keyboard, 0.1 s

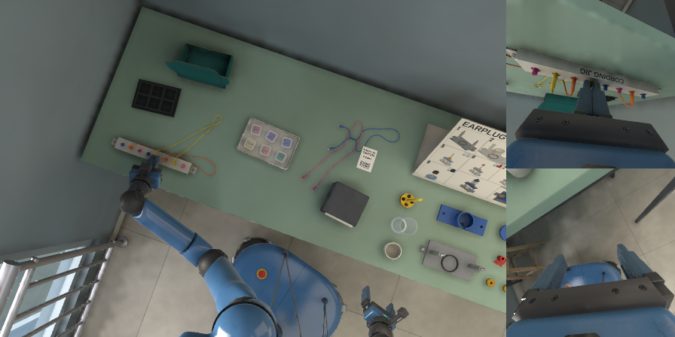R 435 1479 -308, 22 87 44, 80 10 -59, 94. L -333 1403 170, 11 75 65, -99 0 17, 5. Base. Camera 2245, 0 99 10, 100 0 0

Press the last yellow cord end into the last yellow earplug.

L> z16
